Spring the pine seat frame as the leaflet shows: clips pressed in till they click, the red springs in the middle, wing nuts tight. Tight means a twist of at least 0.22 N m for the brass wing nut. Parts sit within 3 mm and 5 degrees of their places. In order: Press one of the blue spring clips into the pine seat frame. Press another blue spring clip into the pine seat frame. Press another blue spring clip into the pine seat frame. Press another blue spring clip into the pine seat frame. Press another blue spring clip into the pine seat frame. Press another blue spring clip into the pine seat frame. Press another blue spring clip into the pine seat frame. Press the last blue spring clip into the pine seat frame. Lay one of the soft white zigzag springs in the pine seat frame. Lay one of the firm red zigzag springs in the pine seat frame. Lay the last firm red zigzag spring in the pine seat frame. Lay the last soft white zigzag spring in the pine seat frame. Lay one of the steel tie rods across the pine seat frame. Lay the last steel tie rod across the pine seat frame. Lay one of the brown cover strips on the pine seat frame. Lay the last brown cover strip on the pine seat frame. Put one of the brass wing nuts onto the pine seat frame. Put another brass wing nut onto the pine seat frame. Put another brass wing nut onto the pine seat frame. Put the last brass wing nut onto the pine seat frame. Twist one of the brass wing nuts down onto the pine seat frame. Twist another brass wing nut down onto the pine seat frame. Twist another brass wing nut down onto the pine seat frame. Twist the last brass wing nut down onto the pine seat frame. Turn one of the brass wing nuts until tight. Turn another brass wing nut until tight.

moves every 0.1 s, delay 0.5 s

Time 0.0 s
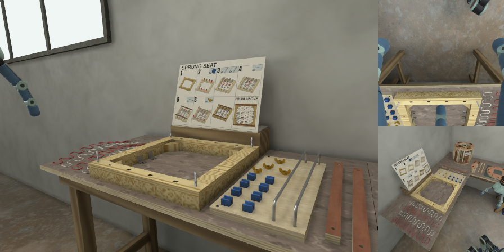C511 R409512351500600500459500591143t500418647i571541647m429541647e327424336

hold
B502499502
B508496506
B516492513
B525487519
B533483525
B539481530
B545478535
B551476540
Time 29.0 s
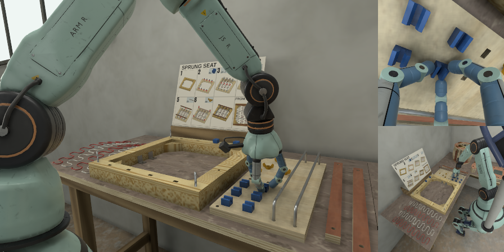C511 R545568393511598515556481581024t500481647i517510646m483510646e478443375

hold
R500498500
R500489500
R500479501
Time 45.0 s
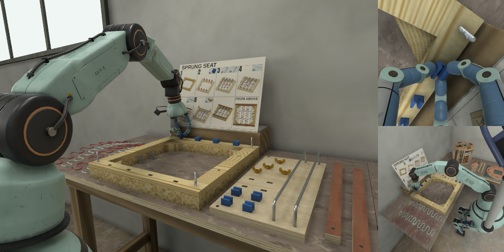C511 R488558515512598515557481580019t500484645i516509646m484509646e455472427

R501512501t500515491m534489475
R501515501t500517489i469487477m531486477
R501515502
R501514502
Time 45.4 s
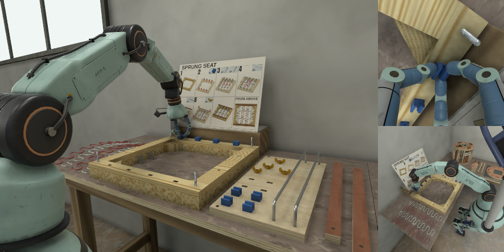C511 R488561515512598515557481580014t500488643i515505645m485506645e455473427

hold
hold
R501513502t500509496i483493491m517492491
R501511502t500501500i499500500m501500500
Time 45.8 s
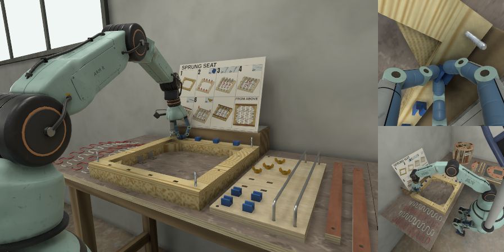C511 R488562514513598516557480579012t500490642i515504644m485504644e455472427

R501509502t500498500i502501500m498501500
R501507502t500496500i503502500m497502500
R501504502t500491502i506505501m494505501
R501501501t500486504i507509502m493508502
R501498501t500483506i508510504m493509503
R500496500t500482506i504506502m497505501
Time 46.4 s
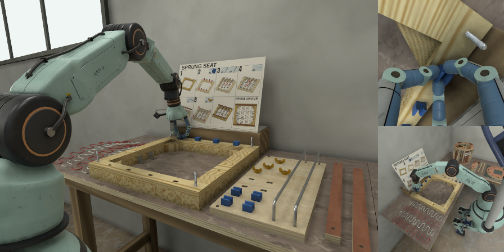C511 R488562514513598516557480579013t500489642i516504644m484505645e455472427

R500497500t500483506i501502501
Rt500491503m501500500
R500500500t500503500
Rt500507498
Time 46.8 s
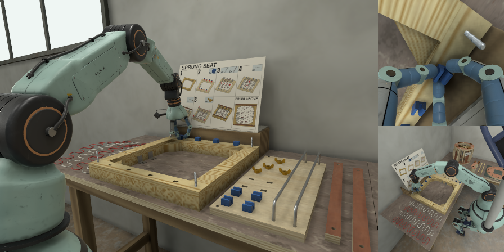C511 R488561515513598515557481580027t500483642i521509645m478510645e455472427

R500498500t500509498i497499500m503499500
R500489500499500501500t500505498i495498499m504498499
R501480498t500512495i484491493m515492493
R506476485499500501500t500505499i494496498m506497498
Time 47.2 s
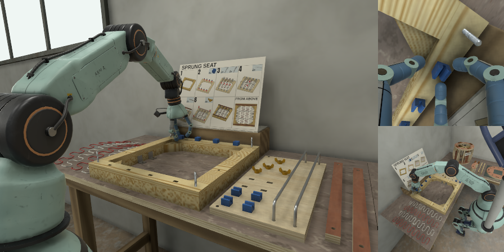C511 R488560515512598515557481580043t500466648i524513647m477513646e455472427

R511477471499500501500t500512496i485491493m515491493
R515486459498500501500t500498502i502501502m498501502
R518496453498500501500t500495503i508505504m492504504
R519500450498499501500
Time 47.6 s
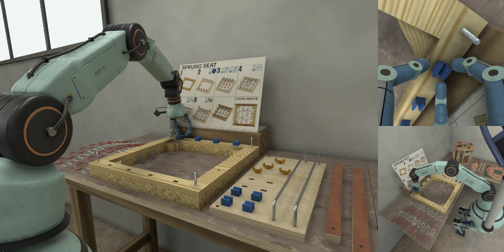C511 R488557514512598514558482580033t500475646i520512646m480512646e455471426

R519500450498499501500
R518500451498500502500m497502501
R518500451
R519500450498500501500
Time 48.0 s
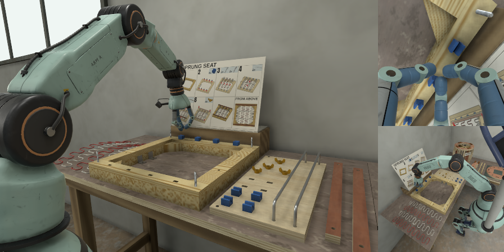C511 R493549500511599513558484580012t500483644i510506642m490506642e457457415

R519499450497500501500
R518500451
R518500450498500501500
R519500450498500501500
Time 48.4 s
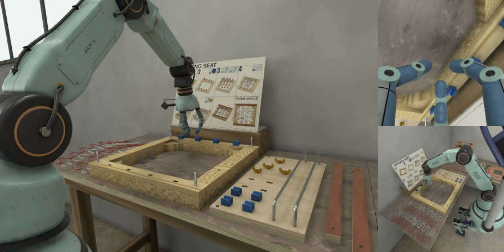C511 R501549478508599511557486581030t500477647i520512647m480511646e459446402

R519500450498500501500
R519500451498500501500
R519500451498500501500
R519500450497500501500
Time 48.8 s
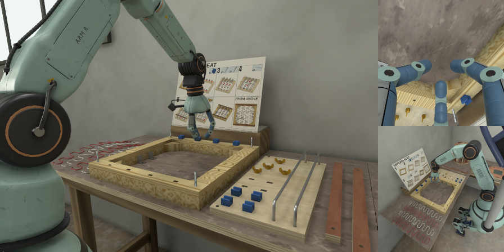C511 R509549456507599509558488581031t500477647i520512647m480511646e459440391

R519500450
R519500450498500501500
R518500450498499501500
R519500451498499501500
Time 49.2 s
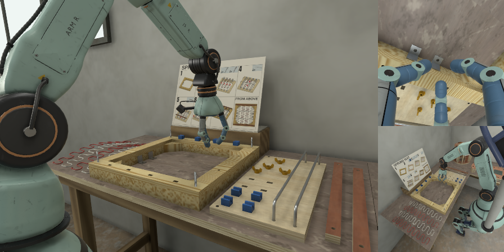C511 R518549434506600507558491581031t500477647i520512647m480512646e460436383

R519501451498500501500
R518503450497500501500
R517507453497500501500
R513518467498500501500
